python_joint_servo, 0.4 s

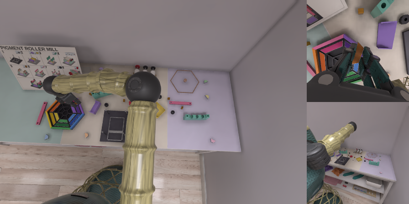R joints 103 -3 64 94 -77 -63 121, 612 266 96, 0 -1 -100, -51 -86 0, 18. Torso joints 687. Base. Camera 364 -211 1000, 36 2 -93, 18 -98 5
arm.servo_j([1.802, -0.048, 1.114, 1.636, -1.349, -1.107, 2.119])
arm.gripper.move(0.018)
torso.move(0.687)
base.move(0.000, 0.000, 0.000)

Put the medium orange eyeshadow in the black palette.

arm.servo_j([1.761, -0.201, 1.148, 1.504, -1.343, -1.131, 2.061])
arm.gripper.move(0.008)
